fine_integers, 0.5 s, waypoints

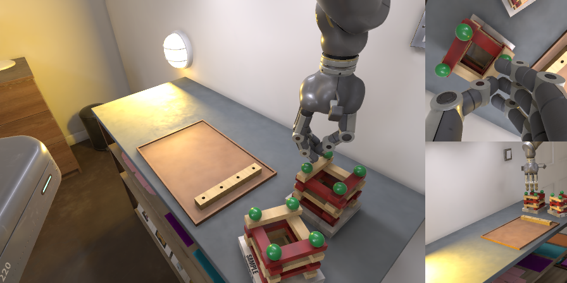R 662 182 182, 1 0 -100, -85 52 -1, 0, tips 0 -8 175, 30 6 177, 0 11 179, -30 4 177. Base. Camera 366 -195 531, 12 79 -60, 98 -20 -6
66170,18235,18203,-15377,27353,-65,0,0,-776,17511,3034,602,17719,0,1086,17932,-3034,366,17695,0,0,0

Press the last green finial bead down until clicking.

63621,17013,15869,-15407,27409,-25,0,0,-732,17379,3034,720,17754,0,599,17741,-3034,477,17720,0,3,-1
